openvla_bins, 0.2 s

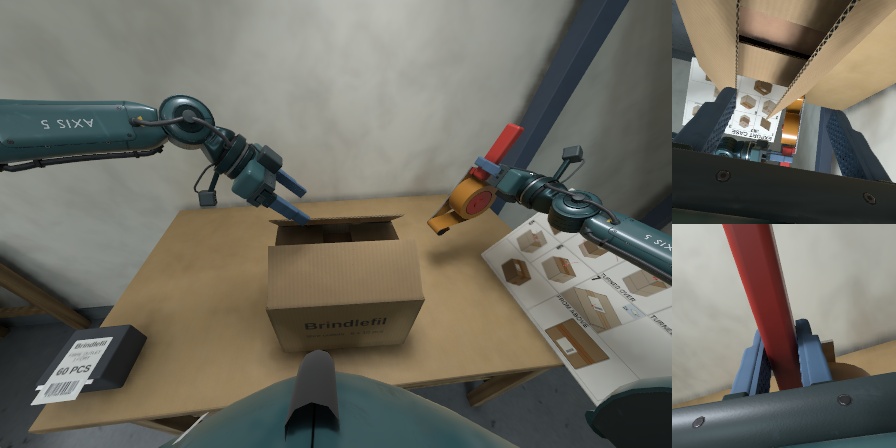R 374 -153 561, -28 -63 73, 92 4 40, 22. L -69 -39 432, 67 48 57, -16 -65 74, 80. Base. Head -4 41. Camera 598, 0 -75 -66

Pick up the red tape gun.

128 128 128 128 128 128 3 128 128 128 128 128 128 185 120 149 122 128 128
